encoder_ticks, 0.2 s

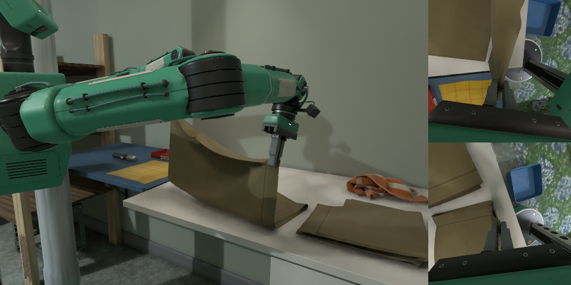R joints 106 51 -105 79 104 -107 104, 610 -418 183, -30 -8 -95, -93 -21 31, 6. L joints 102 18 -80 92 115 -102 2, 513 -7 280, -21 -5 -98, -95 -22 21, 11. Torso joints 535. Base. Camera 72 -962 383, 53 83 -19, 84 -54 0
3255,2627,852,2946,3230,831,3234,6,3211,2247,1134,3092,3353,887,2073,11,535,0,0,2048

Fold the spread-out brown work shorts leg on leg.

3250,2619,852,2932,3228,832,3228,7,3204,2249,1130,3084,3345,888,2061,7,535,0,0,2048
